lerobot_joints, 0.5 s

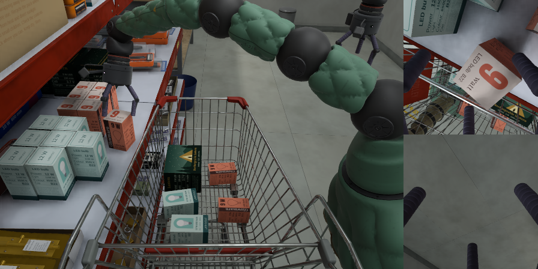R joints -31 34 6 92 -20 60 43, 492 55 1091, 0 0 -100, 0 100 0, 102. L joints 59 48 -3 50 -35 77 -92, 267 810 978, -41 10 -91, 64 74 -21, 96. Torso joints 264. Camera -471 515 1474, 80 3 -60, 6 -100 2
{"right_j1.pos": -30.9, "right_j2.pos": 33.7, "right_j3.pos": 6.1, "right_j4.pos": 92.2, "right_j5.pos": -19.8, "right_j6.pos": 60.1, "right_j7.pos": 42.6, "right_grip.pos": 100, "left_j1.pos": 58.9, "left_j2.pos": 48.3, "left_j3.pos": -3.0, "left_j4.pos": 50.5, "left_j5.pos": -35.1, "left_j6.pos": 77.2, "left_j7.pos": -91.8, "left_grip.pos": 94, "t1.pos": 264.4}

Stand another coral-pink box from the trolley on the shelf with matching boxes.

{"right_j1.pos": -30.9, "right_j2.pos": 33.7, "right_j3.pos": 6.1, "right_j4.pos": 92.2, "right_j5.pos": -19.8, "right_j6.pos": 60.1, "right_j7.pos": 42.7, "right_grip.pos": 100, "left_j1.pos": 57.4, "left_j2.pos": 47.5, "left_j3.pos": -4.6, "left_j4.pos": 48.4, "left_j5.pos": -34.8, "left_j6.pos": 81.8, "left_j7.pos": -93.1, "left_grip.pos": 94, "t1.pos": 264.4}
